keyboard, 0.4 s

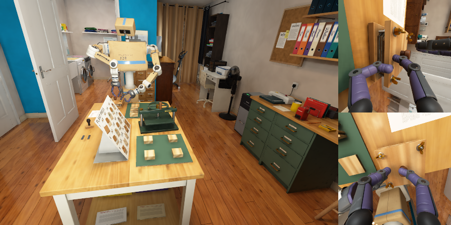R -497 541 1547, -1 100 1, -99 -1 13, 17, tips 0 -17 146, 0 17 146. L -459 594 1581, -85 43 -32, -40 -90 -15, 0, tips 0 2 147, 0 -11 108. Base. Camera 1464, 2 41 91, 100 -5 0

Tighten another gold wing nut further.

R> d26 f8 s21 q48 x5 thumb 0 3 0 index 0 -4 0 L> thumb 0 -1 0
